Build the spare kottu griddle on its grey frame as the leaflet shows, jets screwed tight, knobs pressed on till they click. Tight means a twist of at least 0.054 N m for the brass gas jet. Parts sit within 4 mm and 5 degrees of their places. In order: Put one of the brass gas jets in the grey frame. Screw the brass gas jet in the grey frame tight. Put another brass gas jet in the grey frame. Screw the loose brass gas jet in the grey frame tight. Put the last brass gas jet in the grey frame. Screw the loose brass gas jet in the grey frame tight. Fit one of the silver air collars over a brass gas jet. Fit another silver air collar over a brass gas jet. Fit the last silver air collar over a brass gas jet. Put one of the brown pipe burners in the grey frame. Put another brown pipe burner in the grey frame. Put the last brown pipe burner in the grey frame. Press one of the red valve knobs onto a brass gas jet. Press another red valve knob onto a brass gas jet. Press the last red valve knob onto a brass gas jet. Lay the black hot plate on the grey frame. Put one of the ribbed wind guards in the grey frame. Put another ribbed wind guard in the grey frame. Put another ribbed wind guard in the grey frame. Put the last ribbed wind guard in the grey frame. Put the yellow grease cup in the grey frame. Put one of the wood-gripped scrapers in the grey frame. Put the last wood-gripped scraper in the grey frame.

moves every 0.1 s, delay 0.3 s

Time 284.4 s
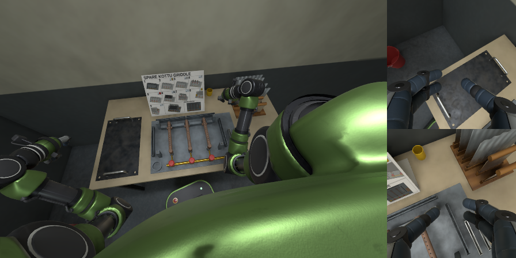C561 R551645378515590542598493479036t500473646i512526646m488526647e546651289 L361626297454583531548494588030t500524645i512477647m488477647e420650235

B512532577
B511529571
B510526564
B509523556
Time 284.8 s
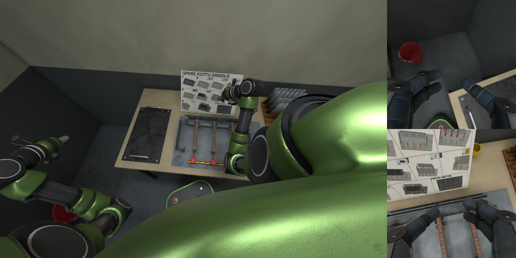C561 R551645378515590542598493479036t500473646i512526646m488526647e547651289 L361627297454583531548494588030t500524645i512477647m488477647e421650235

B507519546
B506515535
B504509523
B502504512
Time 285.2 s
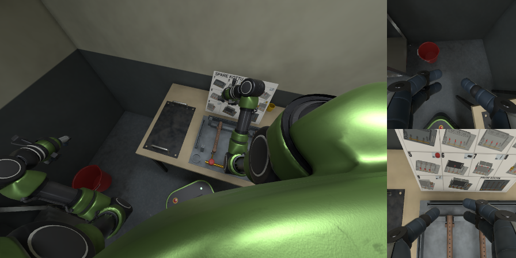C561 R551645378515590542598493479036t500473646i512526646m488526647e548651288 L361627297454583531548494588030t500524645i512477647m488477647e422650236

hold
hold
hold
hold
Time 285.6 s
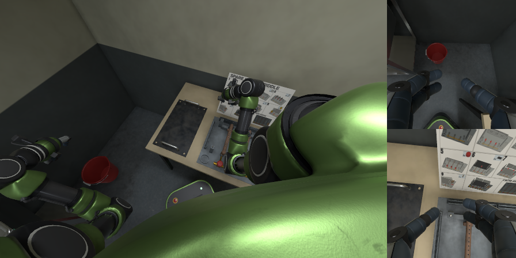C561 R551645379515590542598493479036t500473646i512526646m488526647e551651288 L361627297454583531548494588030t500524645i512477647m488477647e424650238

hold
R496501502499492501500 L512507502501500498500t500503501i500497500m500497500
R493504505499484502500 L526513506501500495500
R489508509502476503500 L545522512501501492500t500503500m500497500
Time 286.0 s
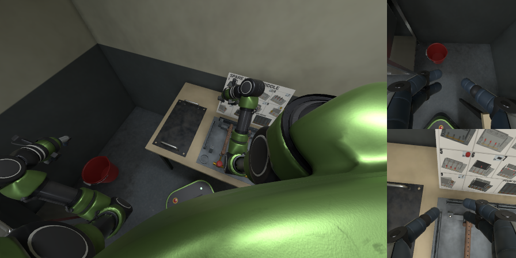C561 R551645379515590542598493479036t500473646i512526646m488526647e549651288 L361626297454583531548494588030t500524645i512477647m488477647e422650238

R485511512506471505500 L556528516502501490500
R477517519513463507500 L562533517502501489500
R469522524520455507500 L563534517503501487500
R466523525526454500500 L563535517503501486500
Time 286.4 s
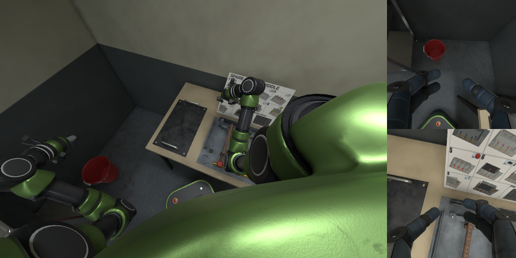C561 R548647381505590544600495498036t500473646i512526646m488526647e551651290 L370632300459585532548491587035t500527646i512474647m488475647e432652234

R467521522529458491500 L563535517504501486500
R472517518530464480500 L563535517504502485500
R477513514529468473500 L563535517504502485500
R482510510527470468500 L563535517504502484500
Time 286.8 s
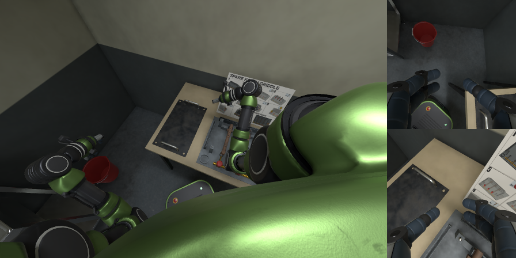C561 R537654389476577558589494545036t500473646i512526646m488526647e550651290 L392643307472590534546481587036t500527645i512474647m488474647e445653223

R485508507525471466500 L563536517504501485500
R488507506522471464500 L562536518504501485500
R490505506519470464500 L562537518504501485500
R491504506516469463500 L562538518505501485500
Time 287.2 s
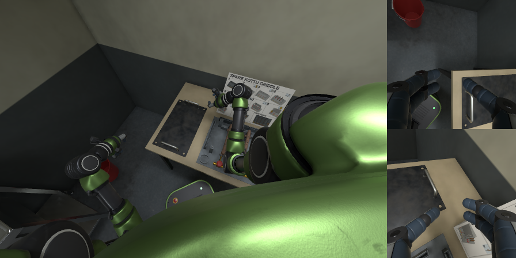C561 R529658395472564572558451565036t500473646i512526646m488526647e548651288 L414656313488592538543470585036t500527645i512474647m488474647e452652211

R491504506512468463500 L562538517505501486500
R491504506508468463500 L561540517504501487500
R491504506505467463500 L557540516504502488500
R490504507502467463500 L547538513503501490500
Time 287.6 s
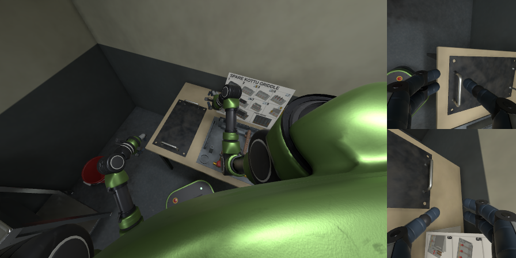C561 R526661397471559576507422563036t500473646i512526646m488526647e545651288 L435668320504591542538460583036t500527645i512474647m488474647e451651202

R490504507499467463500 L534532509503501492500
R489504508495467463500 L519521505
R489504508492467463500
R487504509487467464500
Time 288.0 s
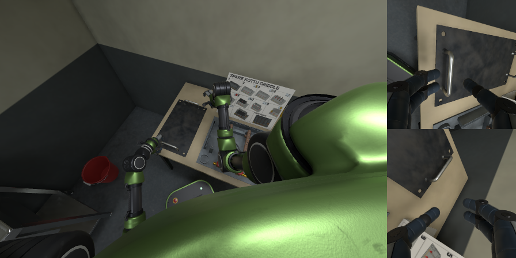C561 R522663400470567568450428549036t500473646i512526646m488526647e542649294 L454682325516588545534452581036t500527645i512474647m488474647e446650200

R486505510483468465500
R483507513478469466500 L500499499500500499500
R481509515474471467500
R479510516471475471500
